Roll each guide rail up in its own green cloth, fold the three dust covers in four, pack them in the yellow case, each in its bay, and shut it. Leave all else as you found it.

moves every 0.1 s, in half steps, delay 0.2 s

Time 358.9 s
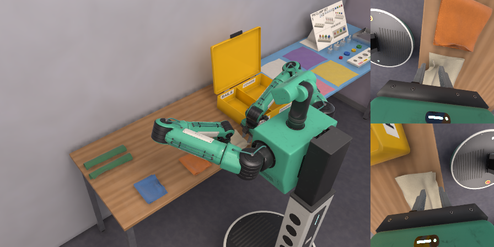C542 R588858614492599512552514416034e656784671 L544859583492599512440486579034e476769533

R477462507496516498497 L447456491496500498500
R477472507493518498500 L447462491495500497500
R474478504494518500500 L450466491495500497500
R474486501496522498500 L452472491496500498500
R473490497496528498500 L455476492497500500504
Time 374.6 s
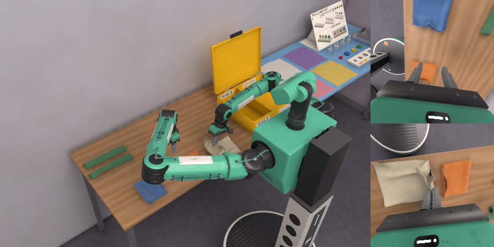C542 R543856600479596481426472438003e630797664 L482832568500600500440500580050e472763476

R530498516491498511500
R530500516492500509500e553506515
R529502517494498508500
R529508517492498507500
R530514519492500507500
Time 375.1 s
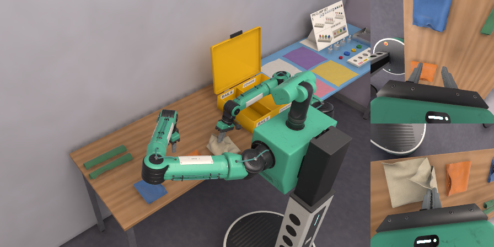C542 R551856605471592474431461439003e645799668 L482832568500600500440500580050e472763476

R531516518494500508500
R530516516494498508500
R527518516494498508500
R525518513494498508500
R525520513492500507500
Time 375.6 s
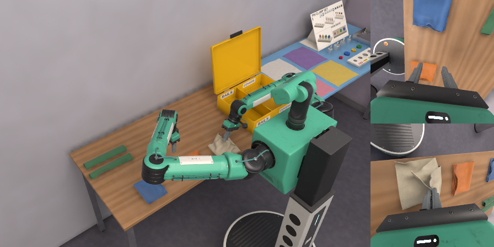C542 R558861610465588468435452441003e660804669 L482832568500600500440500580050e472763476

R523518514494500505500
R522518513497500505500
R521520511497500505500
R521522511495500504500
R519522510495500504500
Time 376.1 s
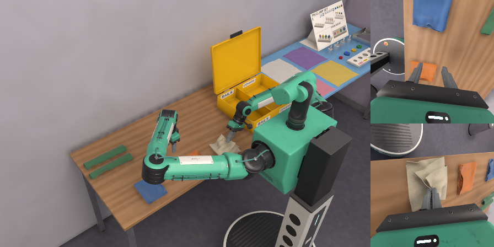C542 R564867613460584464438446444003e671808669 L482832568500600500440500580050e472763476

R518522508495500504500
R515520508
R511512504500500503500
hold
hold
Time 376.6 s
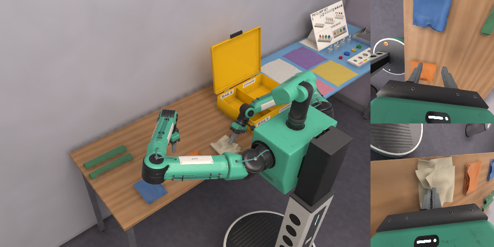C542 R568872616458582461439443445003e677811667 L482832568500600500440500580050e472763476

hold
R500498494
R501498489
R501496489
R502496493500500500510
R503498497502500496505e490492504
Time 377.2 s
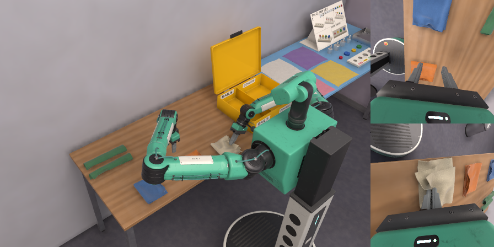C542 R568872614457582462439443445003e677812667 L482832568500600500440500580050e472763476

R503500500503500495497e486488505
R504500502506500495500
R507502502508500493505
R507500502509500489500
R507500502511500488506
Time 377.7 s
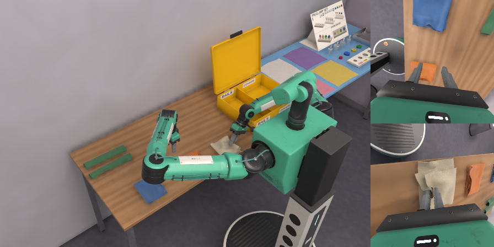C542 R568872615462586466436449443015e674809668 L482832568500600500440500580050e472763476

R507500502512500487500
R508500503512500487505
R508498506512500487500
R510498505512500487510
R512498508515500484500
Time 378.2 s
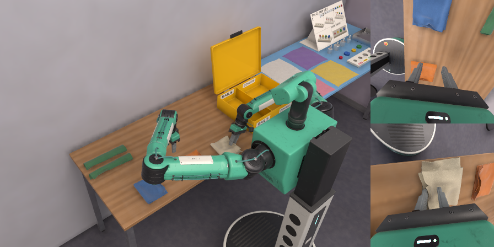C542 R570873616473593475431463438026e667806669 L482832568500600500440500580050e472763476

R516498510520500480509
R516496512521500479500
R515496511517500480500
R511498506511500488500
R506500500505500496500
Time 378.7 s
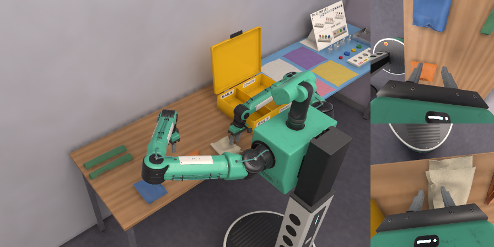C542 R573872619491599492426488434045e657801670 L482832568500600500440500580050e472763476

hold
R503498500
R503494500
R503474500503500497500e489478502
R502456499506502495500
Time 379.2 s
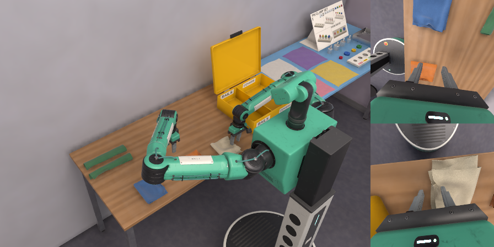C542 R574871619493599493426490434045e656801670 L482832568500600500440500580050e472763476

R499454498506502492500
R497462497505502493500
R495472494505502496500
R489480491505502496496
R481486485
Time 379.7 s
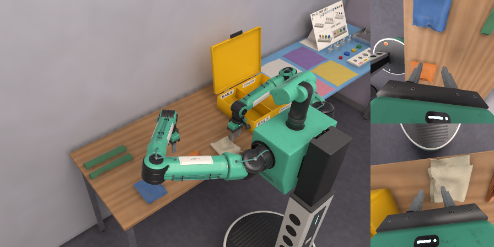C542 R573862618498600498424497435045e650793670 L482832568500600500440500580050e472763476

R473486481503500497500
R465488478505500496500
R458488470503502497497
R451490466503502497500e429492477
R446492463503500497500
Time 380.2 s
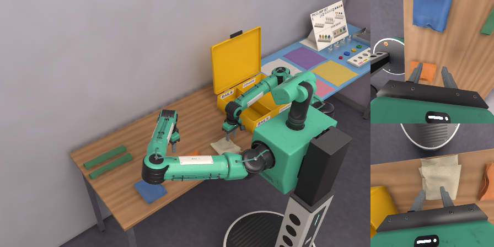C542 R564858612501600501424501436038e637792667 L482832568500600500440500580050e472763476

R440496459503500497500
R443496460503502497500
R466498474
R492498491500500500497
R503498500498500501497
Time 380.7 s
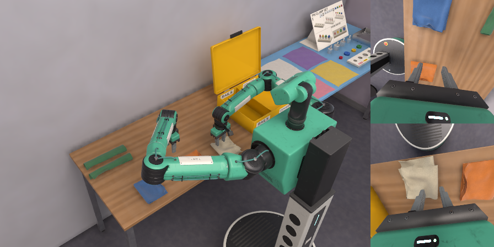C542 R549857602505600504423506436038e618792659 L481833568501600500440500580050e472764476

hold
hold
hold
hold
hold
